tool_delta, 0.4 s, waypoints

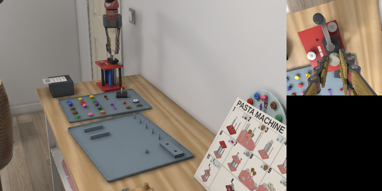R -162 535 1989, -1 100 0, 99 1 16, 22. Base. Camera 745, 0 37 93, 100 1 0

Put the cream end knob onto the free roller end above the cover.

R500499503500500500496 B500500500
